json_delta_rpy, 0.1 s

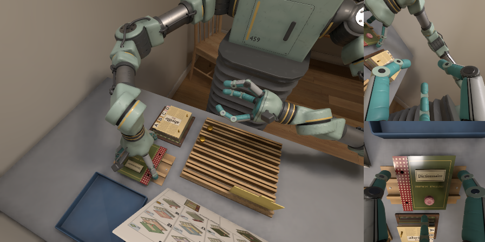R 606 -219 35, 0 0 -100, -44 -90 0, 142, tips 0 -82 146, 71 41 146, -70 41 146. L 383 -46 216, 6 -100 -2, 0 -2 100, 65, tips 0 40 147, 35 -20 147, -35 -20 147. Base. Camera 770 4 588, -53 -26 -81, -47 88 2

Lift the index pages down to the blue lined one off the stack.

{"right": {"position": {"x": -2.5, "y": -1.0, "z": 11.5}, "rotation": {"roll": 0.3, "pitch": 0.0, "yaw": 0.5}, "grip": 0.87, "thumb": {"thumb_x": 0.0, "thumb_y": 2.4, "thumb_z": 0.1}, "index": {"index_x": -1.7, "index_y": -1.1, "index_z": 0.1}, "middle": {"middle_x": 2.0, "middle_y": -1.2, "middle_z": -0.1}}, "left": {"grip": 0.46}}
